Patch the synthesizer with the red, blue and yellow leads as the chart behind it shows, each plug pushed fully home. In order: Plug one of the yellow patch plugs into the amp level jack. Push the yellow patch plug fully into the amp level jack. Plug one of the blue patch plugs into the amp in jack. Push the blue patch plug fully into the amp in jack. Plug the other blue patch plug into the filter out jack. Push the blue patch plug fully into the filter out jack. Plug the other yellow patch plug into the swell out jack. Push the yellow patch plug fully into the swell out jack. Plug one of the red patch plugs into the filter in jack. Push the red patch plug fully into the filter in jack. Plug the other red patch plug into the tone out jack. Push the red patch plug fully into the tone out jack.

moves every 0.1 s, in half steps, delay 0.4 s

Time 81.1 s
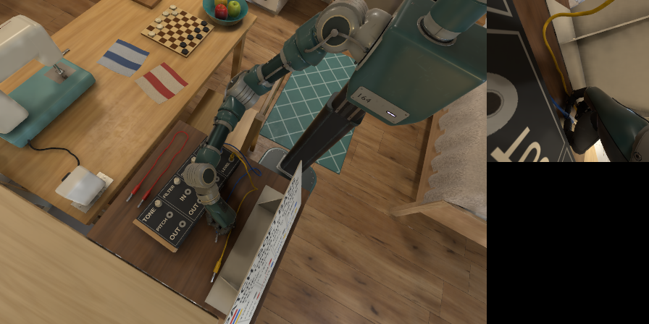C567 R507698266480582447593499463001t517535606i518558608m506543568r491541560l479540555e523651372

R503492500
R503484500t502512494m500501498r500501499
R503478500t502508496i502491495m500501498r499501499l500501499
R503474500t501506498i501493497
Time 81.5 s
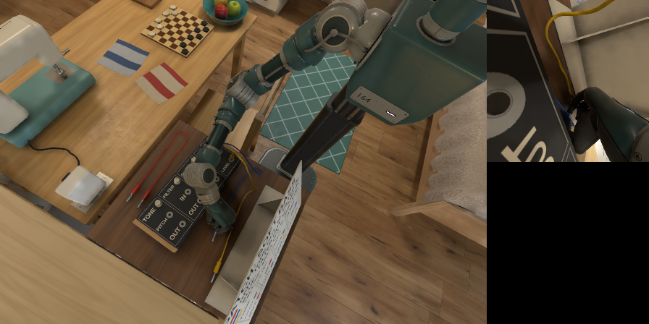C567 R507698266479582447593500463001t517534606i518558608m506544565r490541557l479541552e523651372

R503476500r500501499
R503482500
hold
hold
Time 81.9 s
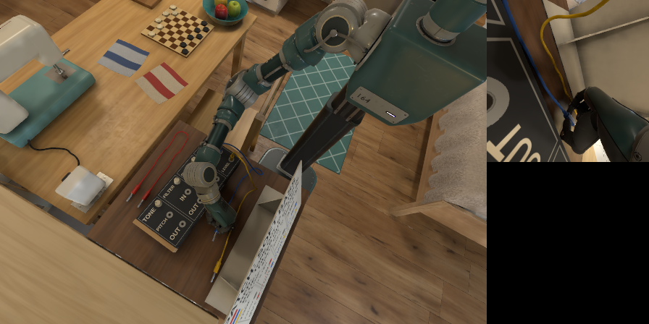C567 R507694266479582447593500463002t518534606i519558608m506545562r490542556l478542551e522650373

hold
R503494500
R501486502
R501476502502502499500
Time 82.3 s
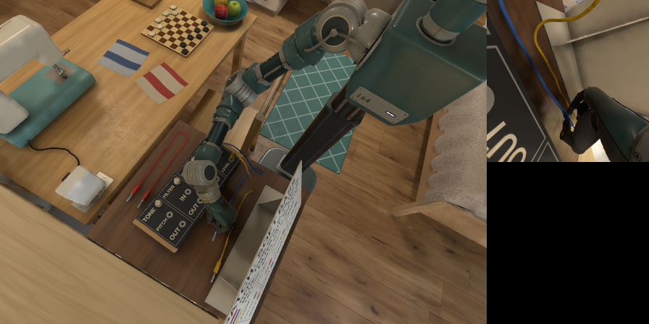C567 R507692266479582447593500463003t517534606i518558608m506545562r490543556l478542551e522650373

R501470502502504496500
R500466503504508489500
R499464506505512483500
R499466506508516478500
R498470504510520474500
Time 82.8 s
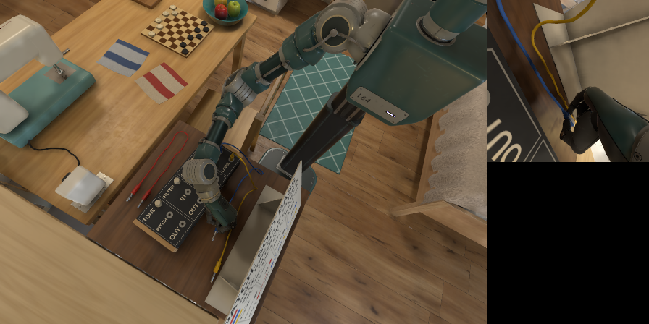C567 R507689266480583448593499463003t517534607i518558608m506545562r490543556l478542551e520649373

R495472504512522473500
R495472507512522470500
R495474507512522470500
R495476507510522471500
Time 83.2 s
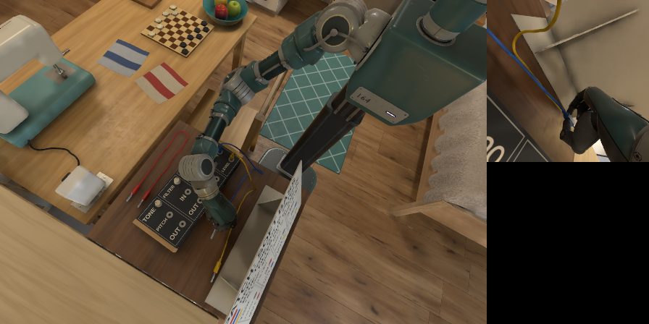C567 R507682267486587453588490454003t517534607i518558608m506545562r490543556l478542551e519648373

R495480509512520473500
R493482511512520473500
R492484512512522473500
R492488512510522471500
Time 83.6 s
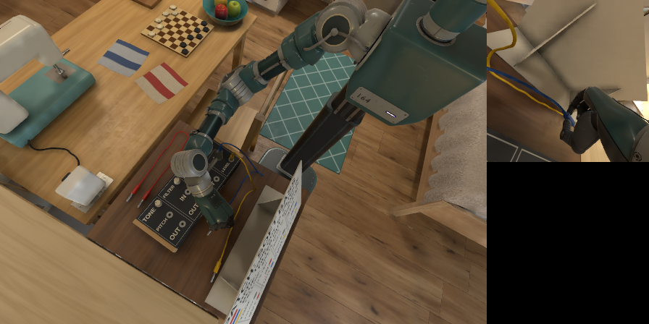C567 R506677269498593462576477439003t517534607i518558608m506545562r490543556l478542551e518647372

R490490513510522471500
R490490513512522473500
R489488512512522473500
R490490513512520473500
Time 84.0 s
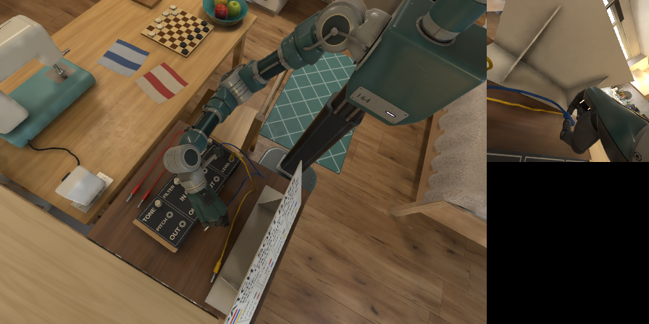C567 R504674271511594469560468426003t517534607i518558608m506545562r490543556l478542551e518647373

R490490513510520471500
R490490513512522470500
R490490513512522470500
R488490514512522473500
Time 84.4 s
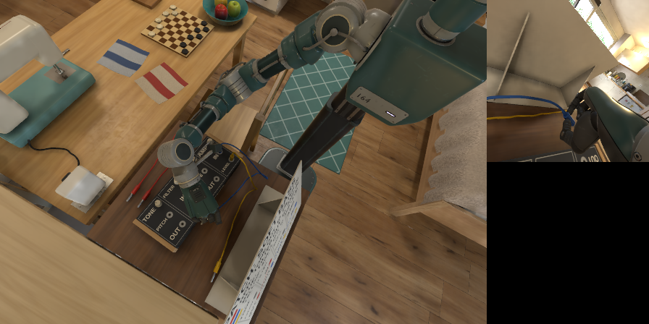C567 R502672274526593473540464416003t517534607i518558608m506545562r490543556l478542551e518647375

R490492513512522473500
R490490513512522473500
R491490515512522473500
R491490515510522471500
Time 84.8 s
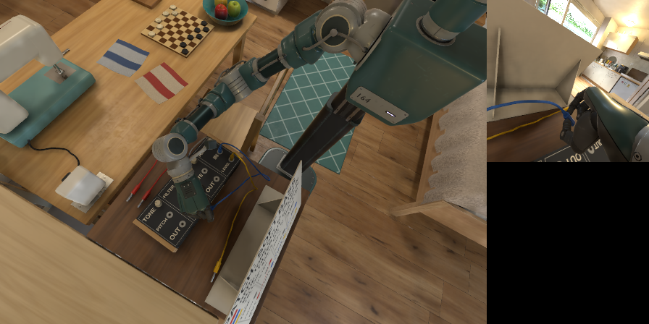C567 R500670276541588476519465408003t517534607i518558608m506545562r490543556l478542551e518647377

R491492515510520471500
R491492515510520471500
R491494515512522473500
R491498515513522472500
